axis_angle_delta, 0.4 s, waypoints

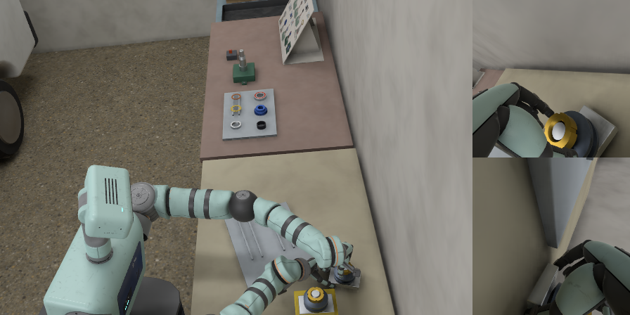R 650 198 10, 79 -7 -60, 9 100 0, 34, tips 13 8 105, 13 70 105, 6 38 53. L 682 194 67, 0 0 -100, -28 -96 0, 32, tips 13 -9 105, 12 -70 106, 5 -36 62. Base. Camera 701 -788 1383, -21 72 -66, 98 18 -12

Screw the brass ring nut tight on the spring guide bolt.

right position: 0.0 0.1 0.0; rotation: 0.86 0.21 -0.47 0.3; gripper: 1.9; thumb: 0.3 2.9 -0.6; index: 0.2 -2.7 -0.6; middle: 0.0 0.0 0.0
left position: 0.0 0.0 0.0; rotation: -0.39 0.86 -0.32 0.2; gripper: 2.9; thumb: 0.0 -0.3 0.0; index: 0.0 0.2 0.0; middle: 0.0 0.0 -0.1
base: 0.0 0.0 0.0
